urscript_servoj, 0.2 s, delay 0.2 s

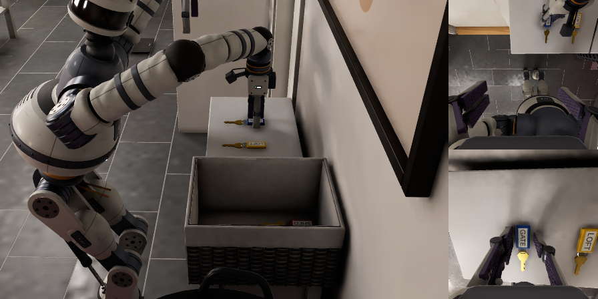R joints 144 2 60 69 -47 -76 55, 468 18 20, 0 7 -100, 0 -100 -7, 39. L joints 162 31 97 93 -41 -115 77, 280 122 247, 0 0 -100, 0 -100 0, 120. Torso joints 381. Camera 397 -1215 725, -1 83 -55, 100 2 0
servoj([2.5219, 0.0266, 1.0505, 1.2108, -0.8150, -1.3227, 0.9532]) # right
rq_move(171) # right
servoj([2.8295, 0.5405, 1.6893, 1.6306, -0.7115, -2.0116, 1.3430]) # left
rq_move(0) # left
set_torso([0.381])

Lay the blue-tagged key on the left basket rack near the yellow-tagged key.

servoj([2.5599, 0.0468, 1.0678, 1.1899, -0.7936, -1.3805, 0.9291]) # right
rq_move(105) # right
servoj([2.8284, 0.5403, 1.6888, 1.6312, -0.7117, -2.0108, 1.3431]) # left
